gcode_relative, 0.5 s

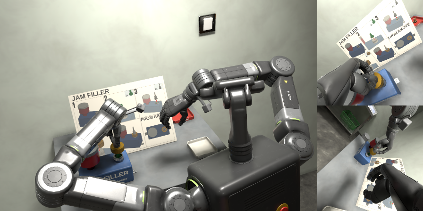R 443 1 193, 29 -8 -95, 27 96 1, 32, tips 15 23 124, 21 71 126, 4 71 125, -13 71 122, -28 73 109. L 492 230 175, -1 0 -100, -100 9 1, 17, tips 15 -31 124, 24 -64 125, 6 -64 125, -10 -43 56, -22 -42 51. Base. Camera -510 521 955, 77 -37 -53, -47 -88 -7

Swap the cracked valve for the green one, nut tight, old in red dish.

T1 G91 G1 X-1.9 Y-6.3 Z0.6 A-0.2 B0.3 C-0.7 S32.8
T2 G91 G1 X0.4 Y-0.4 Z-6.1 A0.0 B0.0 C0.0 S2.3
